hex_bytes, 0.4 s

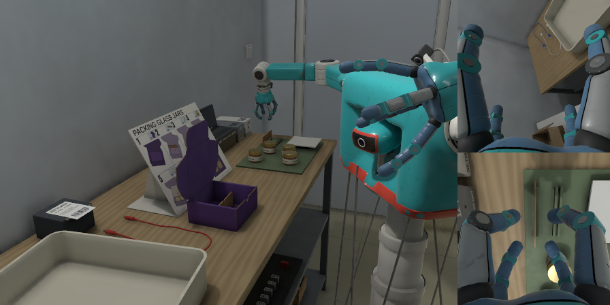R 158 441 1819, 11 95 28, 37 22 -90, 45, tips 0 -29 123, 30 0 123, 0 29 123, -29 0 123. L 179 137 529, -92 37 12, 25 32 91, 126, tips 0 73 123, 73 0 123, 0 -73 123, -73 0 123. Base. Camera 584, -1 32 95, 100 3 0

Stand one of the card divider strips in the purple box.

708901A33800800800C3B8008628007A580080180079D80185B800801800800800800800800000800800800800800800800800800800800800800800800
